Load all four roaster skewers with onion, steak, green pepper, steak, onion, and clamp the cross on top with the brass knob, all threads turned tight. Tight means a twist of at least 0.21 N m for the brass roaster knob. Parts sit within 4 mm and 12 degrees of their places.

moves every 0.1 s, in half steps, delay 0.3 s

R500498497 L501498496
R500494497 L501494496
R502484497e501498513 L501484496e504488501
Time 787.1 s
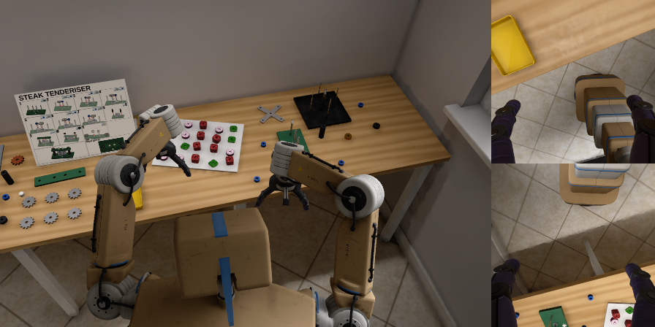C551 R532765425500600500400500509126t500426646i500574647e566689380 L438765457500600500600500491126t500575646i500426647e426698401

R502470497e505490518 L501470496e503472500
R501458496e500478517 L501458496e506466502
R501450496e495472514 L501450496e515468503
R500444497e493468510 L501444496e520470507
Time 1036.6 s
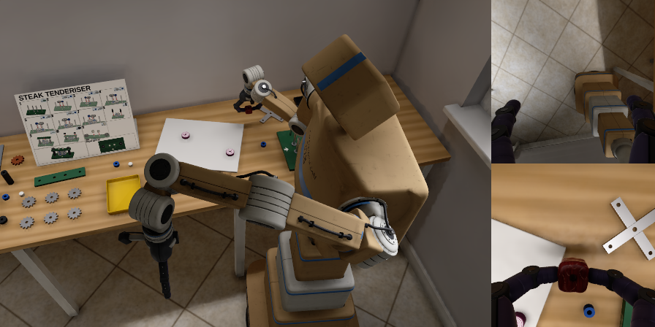C551 R510809581495598521598501521026t500478629i500521630e559773525 L457725357500600500493500600126t500575646i500426647e513662357

R585488567502528497500
R591486559502532497500
R597484550501534498500
R597480539501536498500
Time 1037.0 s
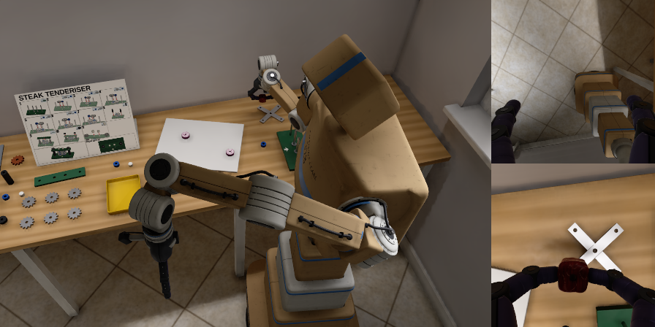C551 R525807596498598522600501506026t500478629i500521630e559771528 L457725357500600500493500600126t500575646i500426647e513662357

R598478532501538498500
R597480526501540498500
R594482519501540498500
R591484513501540498500
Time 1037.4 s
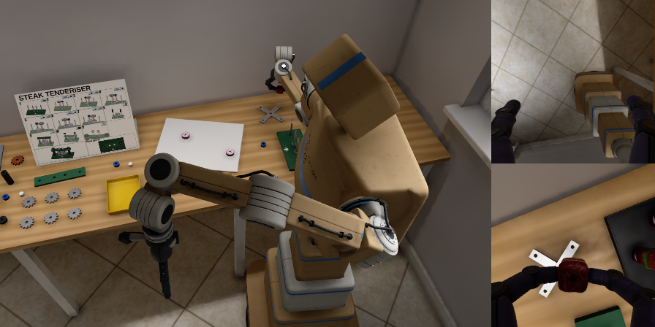C551 R548804607505597522597501477026t500478629i500521630e566767536 L457725357500600500492500600126t500575646i500426647e513662357

R591486510501538498500
R589488506498538499500
R588488503500538500500
R586490499501538498500
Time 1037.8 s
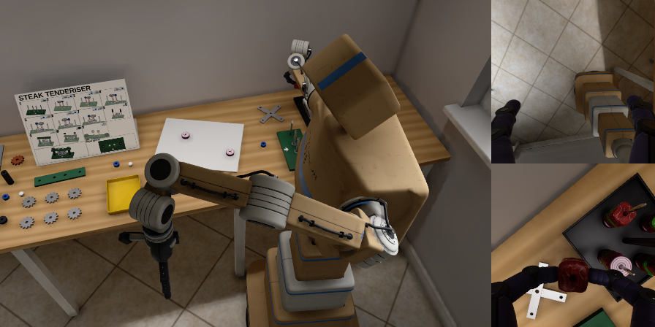C551 R565801611510597520588501453026t500478629i500521630e572765538 L457725357500600500492500600126t500575646i500426647e513662357

R586492496500540497500
R584492495500538497500
R582494494501538498500
R578494493501536498500
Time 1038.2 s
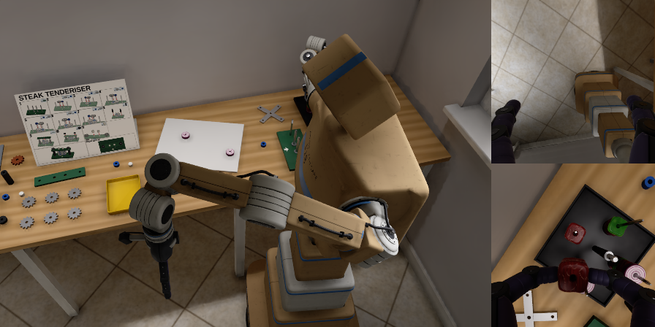C551 R587799611516598515568500427026t500478629i500521630e581761541 L457725357500600500492500600126t500575646i500426647e513662357

R576494492500534500500
R562496492500528500500
R545498492500520497500
R525498496500512497500
